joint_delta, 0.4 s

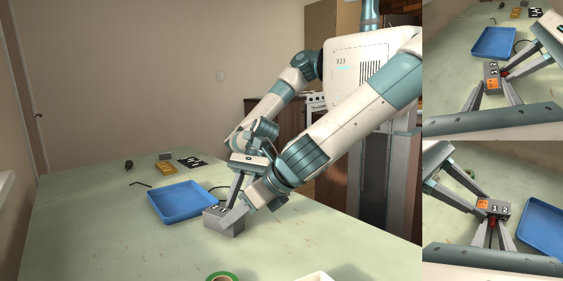R joints 44 20 -56 107 -164 85 50, 699 -44 21, 67 13 -73, 20 -98 0, 28. L joints 98 17 -137 74 2 26 -91, 738 0 39, 14 -70 -70, -98 -19 0, 50. Torso joints 695. Camera 1127 466 380, -58 -78 -23, -79 61 -8

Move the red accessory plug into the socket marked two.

R500502500501503497497472 L502498497501500493504490
